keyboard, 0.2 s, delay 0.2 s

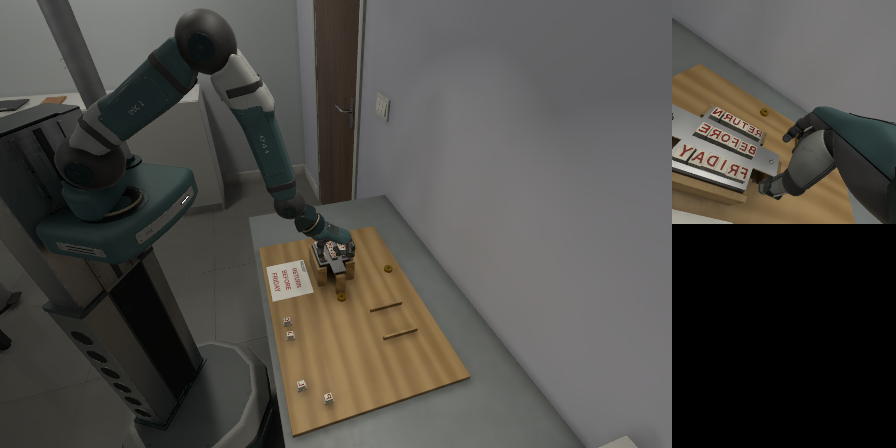R 6 636 673, 0 100 5, 100 -1 6, 44, tips 15 6 124, 15 87 125, 6 44 75. Base. Camera 773, 0 61 79, 100 -1 0

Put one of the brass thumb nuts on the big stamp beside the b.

> d3 f30 s12 i1 e2 x13 thumb 0 1 0 index 0 -3 0
